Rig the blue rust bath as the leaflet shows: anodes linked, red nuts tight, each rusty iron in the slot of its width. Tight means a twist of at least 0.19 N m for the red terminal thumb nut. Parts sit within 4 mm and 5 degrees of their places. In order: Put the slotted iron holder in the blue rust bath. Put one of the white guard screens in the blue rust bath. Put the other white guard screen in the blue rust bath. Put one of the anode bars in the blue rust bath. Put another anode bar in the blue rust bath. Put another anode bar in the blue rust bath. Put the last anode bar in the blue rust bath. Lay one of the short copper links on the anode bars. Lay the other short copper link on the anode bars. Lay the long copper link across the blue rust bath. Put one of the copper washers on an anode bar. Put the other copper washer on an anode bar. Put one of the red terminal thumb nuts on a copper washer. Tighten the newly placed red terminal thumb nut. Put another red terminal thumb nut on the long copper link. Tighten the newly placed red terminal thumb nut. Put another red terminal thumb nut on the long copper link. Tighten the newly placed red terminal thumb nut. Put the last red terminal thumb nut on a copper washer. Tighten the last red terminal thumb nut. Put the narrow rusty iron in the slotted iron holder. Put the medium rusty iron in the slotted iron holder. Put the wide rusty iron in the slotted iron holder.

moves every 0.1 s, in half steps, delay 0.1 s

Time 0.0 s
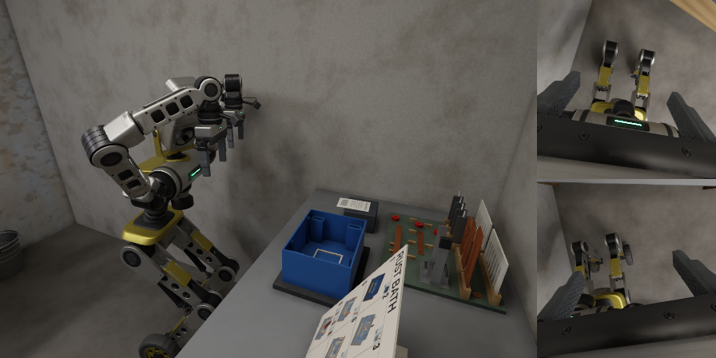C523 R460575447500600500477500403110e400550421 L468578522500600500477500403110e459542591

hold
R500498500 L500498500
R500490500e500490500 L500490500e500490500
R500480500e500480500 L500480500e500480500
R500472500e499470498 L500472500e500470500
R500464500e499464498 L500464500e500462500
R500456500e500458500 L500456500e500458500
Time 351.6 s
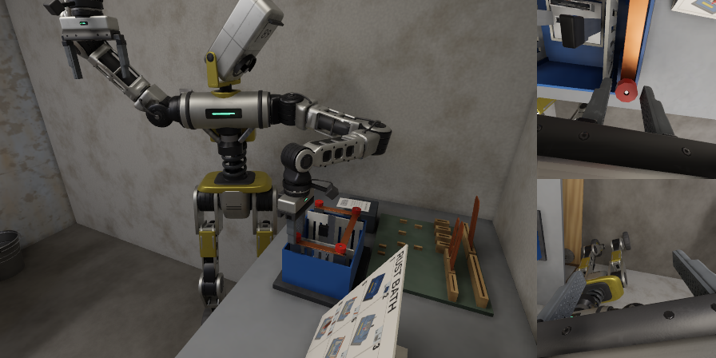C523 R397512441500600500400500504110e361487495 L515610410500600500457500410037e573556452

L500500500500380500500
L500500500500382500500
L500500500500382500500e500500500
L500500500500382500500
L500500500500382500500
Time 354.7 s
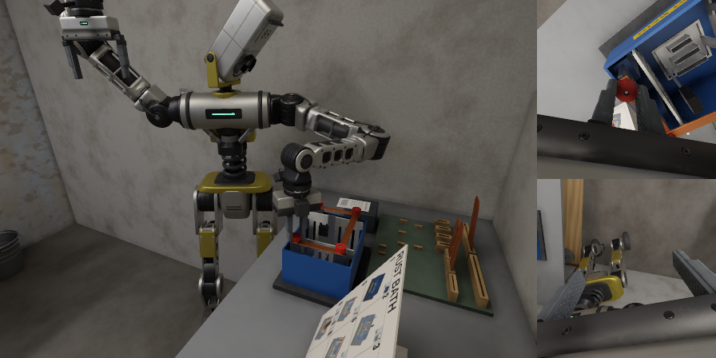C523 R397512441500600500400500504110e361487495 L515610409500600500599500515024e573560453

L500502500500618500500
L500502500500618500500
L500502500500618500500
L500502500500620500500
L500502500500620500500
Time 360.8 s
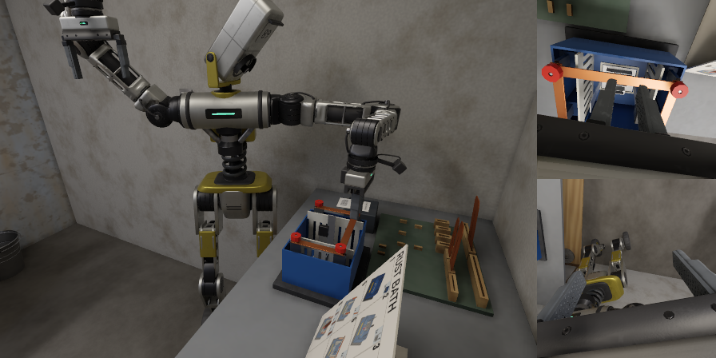C523 R397512441500600500400500504110e361487495 L558598416500600500454500411026e590547480

L602498514500438500500
L601498514499436498500
L601498516501436497500
L603498515500438500500
L602498514500438500500
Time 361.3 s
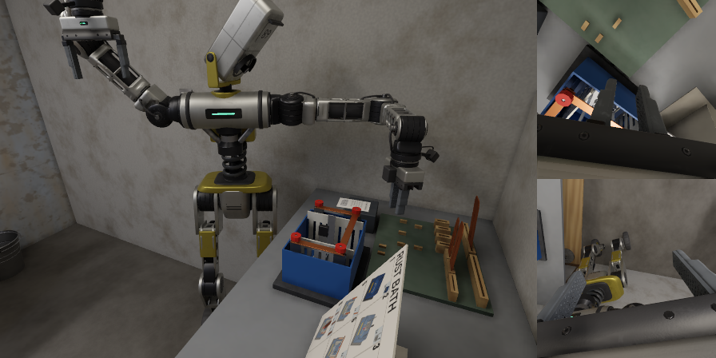C523 R397512441500600500400500504110e361487495 L585597420500600500513500401026e593544492

L602498514500438500500
L602498514499438498500
L603498515501438497500
L601500514502438499500
L593506513500438500500
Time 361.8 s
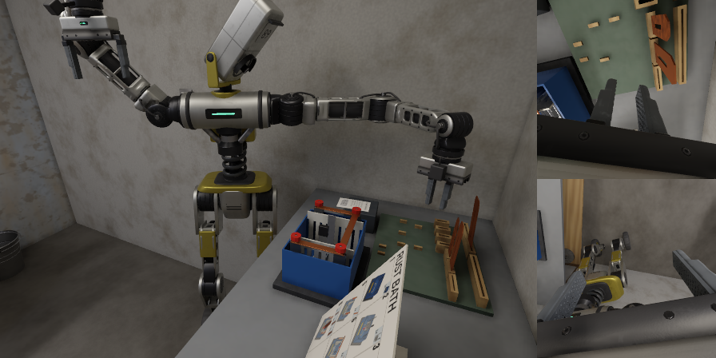C523 R397512441500600500400500504110e361487495 L614596425500600500566500425026e593543494

L584514511499442498500
L555530506499466498500
L527542501501490497500
L509530500
L502510499499500498500
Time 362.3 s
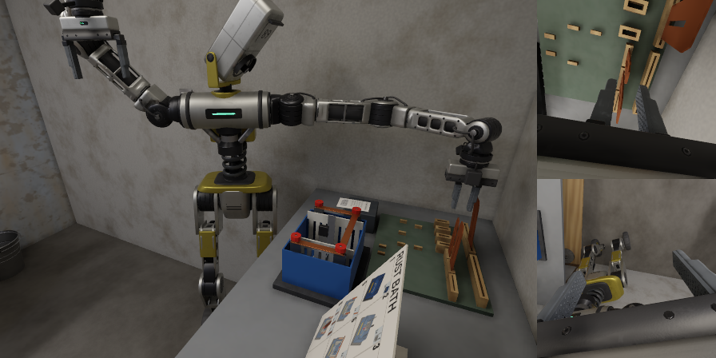C523 R397512441500600500400500504110e361487495 L632602428500600500590500456026e592546488

hold
hold
L497516499500502500500
L497532499
L498536501
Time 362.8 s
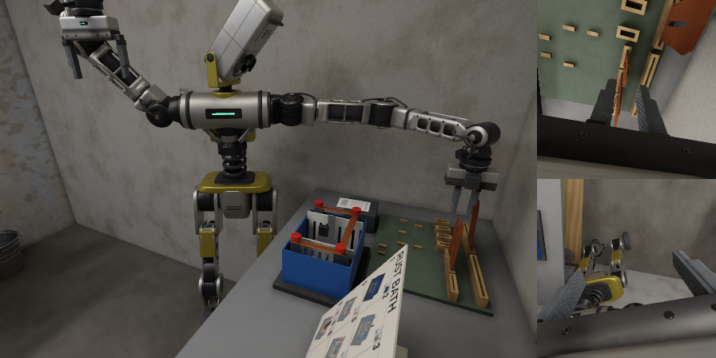C523 R397512441500600500400500504110e361487495 L632605428501600500590500456026e592546488

L500534500
L500526500
L500518500
L500510500
hold
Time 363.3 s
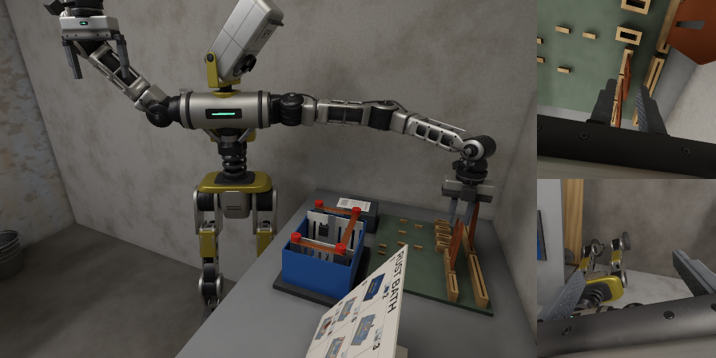C523 R397512441500600500400500504110e361487495 L632613427500600500590500456026e592548487

hold
L500498500500500500474
hold
hold
hold
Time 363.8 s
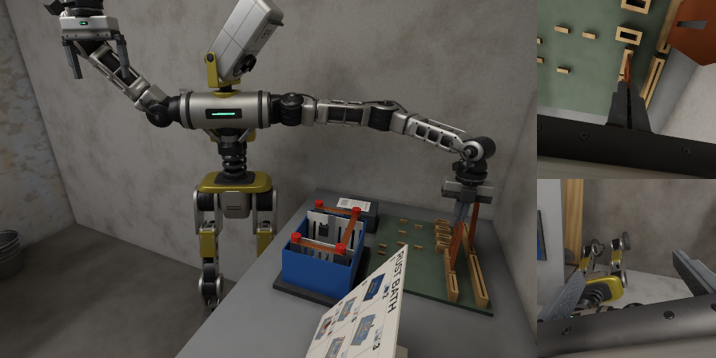C523 R397512441500600500400500504110e361487495 L632613427500600500590500456001e592548487

L500496500
L500478500
L498454501
L492430501
L483416501498500501500
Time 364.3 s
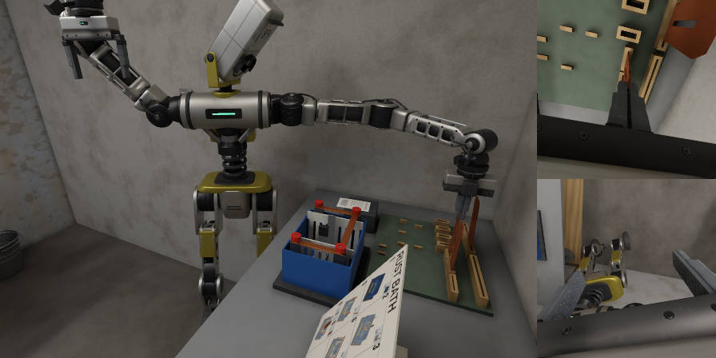C523 R397512441500600500400500504110e361487495 L632606428501600500590499456001e592547488

L454416501493500503500
L426426500489500505500
L409434503486500504500
L404438501486500504500
L404442501487500506500
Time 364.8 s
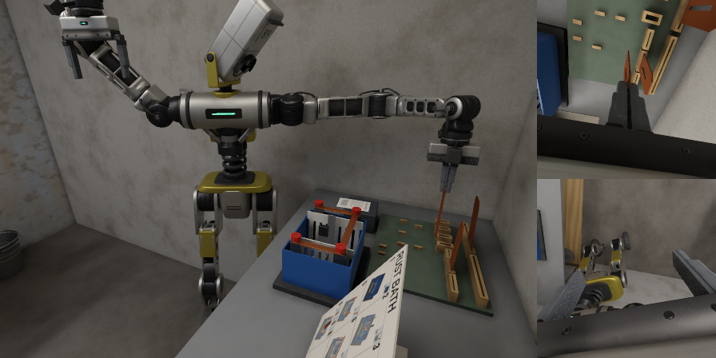C523 R397512441500600500400500504110e361487495 L615586428499600491590497456001e594541499

L402444500487500506500
L398448502485500506500
L396454502487502506500e500504520
L394462503492502506500
L390472503
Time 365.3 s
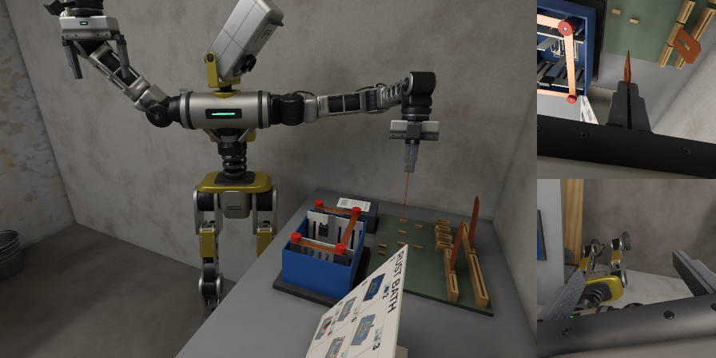C523 R397512441500600500400500504110e361487495 L588572428495598479590495456001e593539509

L386484505503500503500
L387492506507500501500
L387500506509500500500
L387506506511500500500
L388510508511502500500
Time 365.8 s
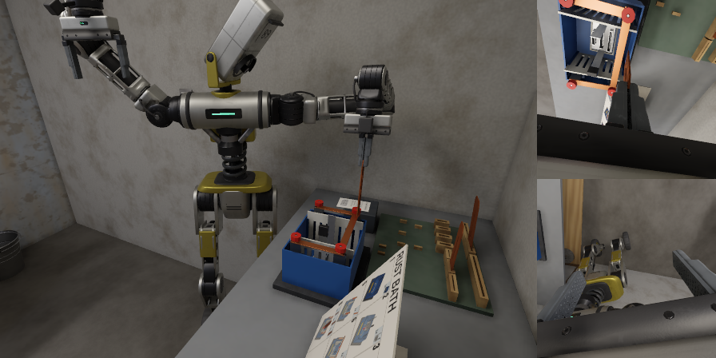C523 R397512441500600500400500504110e361487495 L557569430495598483590497456001e593541499

L394518508509502500500
L416542507507500501500
L443570505506500499500
L470586502
L491586500501500502500
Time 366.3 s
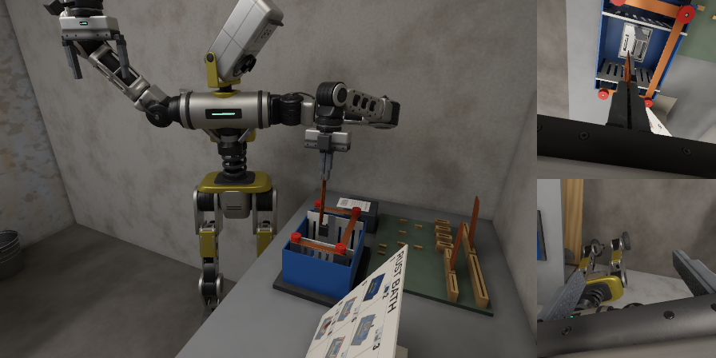C523 R397512441500600500400500504110e361487495 L535581431496599491589499455001e591545481

L500576500
L501560502
L501532502
L500510500
hold
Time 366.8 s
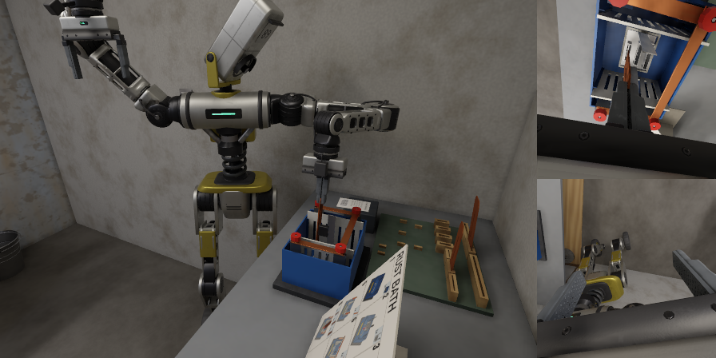C523 R397512441500600500400500504110e361487495 L535596431495599491589500455001e591548484

hold
L502512499
L502526499500498500500
L502530499
L502524499
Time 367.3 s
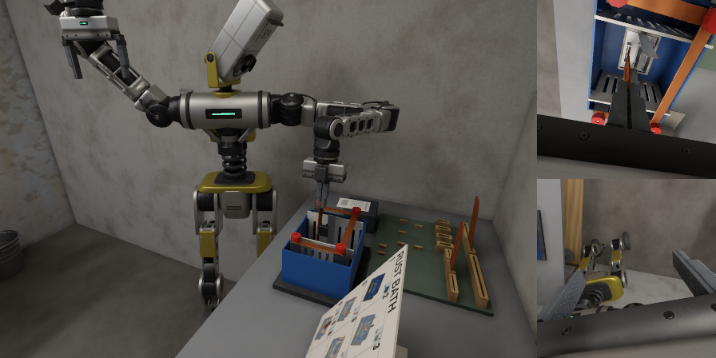C523 R397512441500600500400500504110e361487495 L535600431495599491590500456001e591548484

L500518500
L501512502
L502506505
L504500509
hold
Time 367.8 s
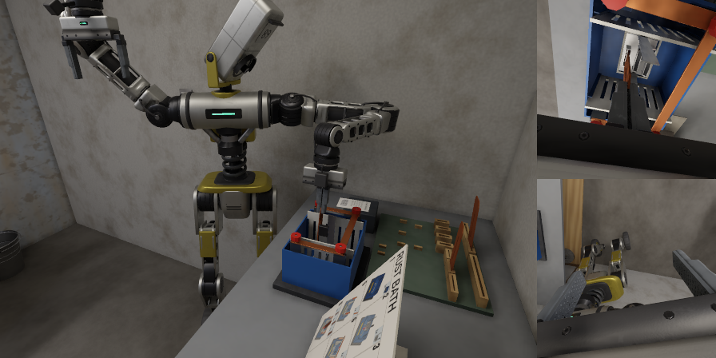C523 R397512441500600500400500504110e361487495 L535604432495599491590500456001e591549485

hold
L498502495505500498500
L494502487511500495500e489510461
L491502484514500492500
L494502485512500492500
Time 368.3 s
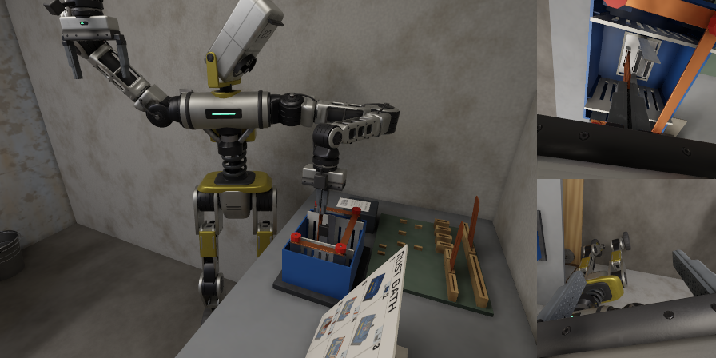C523 R397512441500600500400500504110e361487495 L535604431498600496590500456001e591550482

L497504488508500499500
L503506492
L505504496
hold
hold
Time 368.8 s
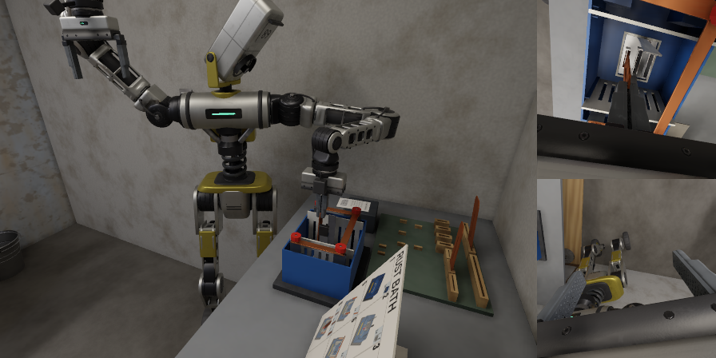C523 R397512441500600500400500504110e361487495 L535605428499600501590502456001e589552476

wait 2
L500512500
L500524500
L500524500
L500518500
hold
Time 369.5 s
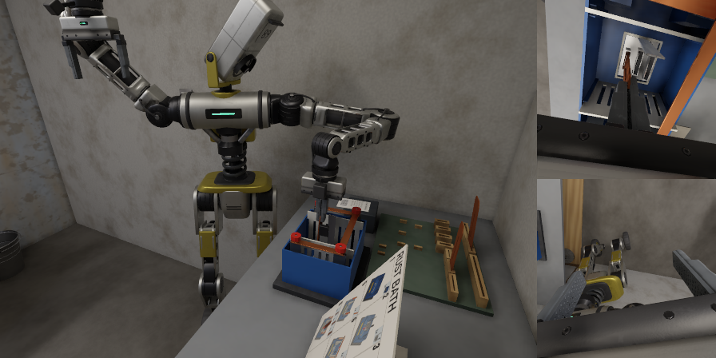C523 R397512441500600500400500504110e361487495 L535609428499600501590501456001e589553477

L500502500500500500511
hold
hold
hold
hold
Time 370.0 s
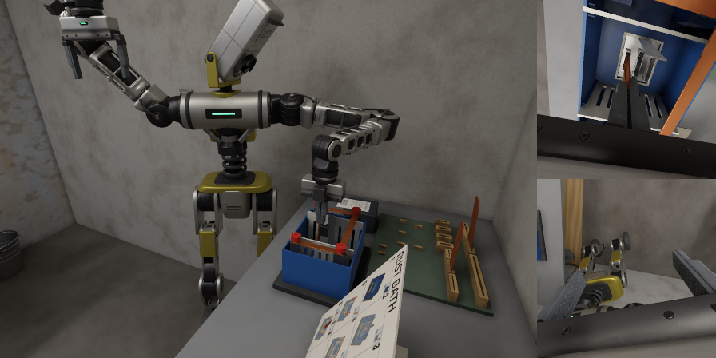C523 R397512441500600500400500504110e361487495 L535610428499600501590502456001e589553477

hold
hold
hold
L500502500500500500507
hold
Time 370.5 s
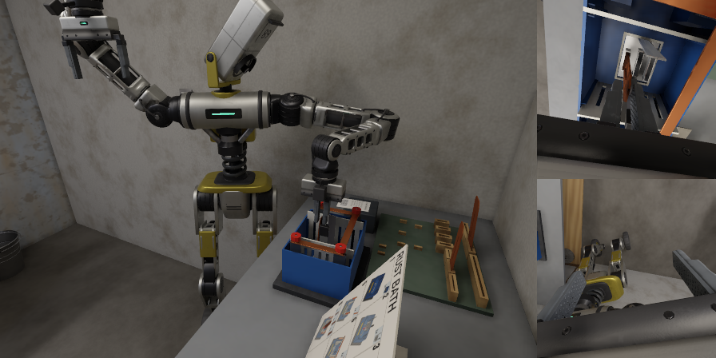C523 R397512441500600500400500504110e361487495 L535610428499600501590501456019e589553477

hold
hold
L500488500
L500468500
L506450499500500500507
L516436497
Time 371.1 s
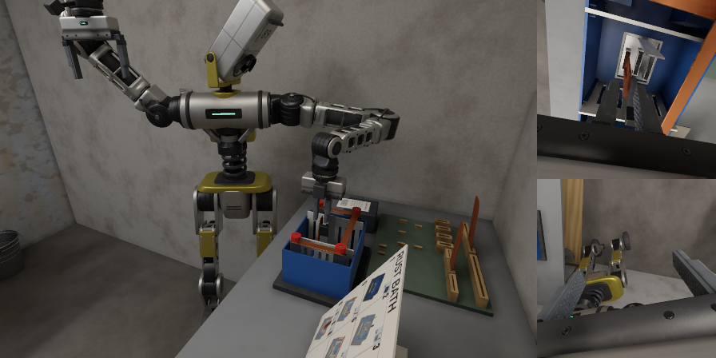C523 R397512441500600500400500504110e361487495 L535607428499600501590501456019e589552476

L539440494
L571462488
L594482485
L600492484
L600496484
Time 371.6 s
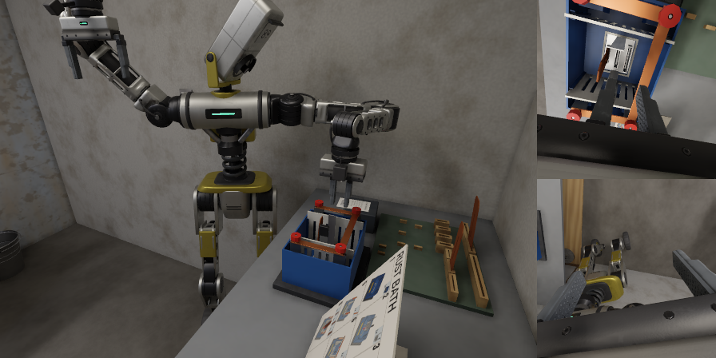C523 R397512441500600500400500504110e361487495 L549595426499600501590502456026e591547484

L602496483499500498500
L601496481
L601496481
L600496484
L600494484
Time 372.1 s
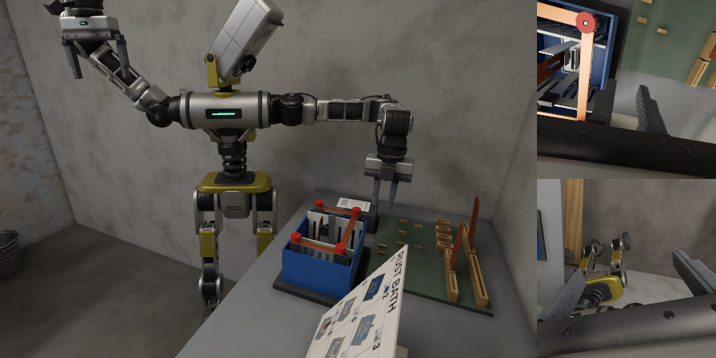C523 R397512441500600500400500504110e361487495 L576594421499600501590502456026e593544491

L600494484
L600496484499500498500
L601496481
L600496479
L597500483498500496500
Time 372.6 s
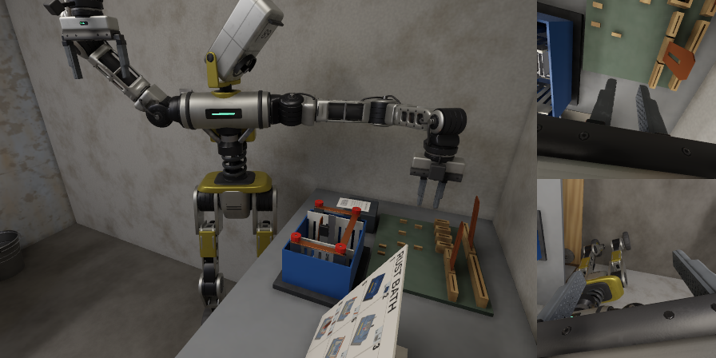C523 R397512441500600500400500504110e361487495 L604592417499600501590502456026e592546488

L595508482
L575520486
L540536491
L515534495
L504518498
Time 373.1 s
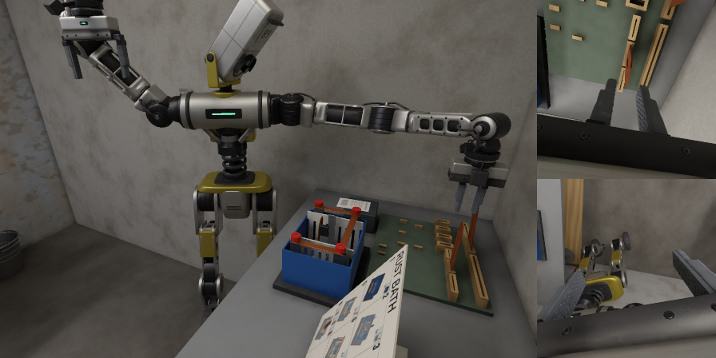C523 R397512441500600500400500504110e361487495 L625597414499600500590501456026e589549476

hold
hold
hold
L499516498
L497532499
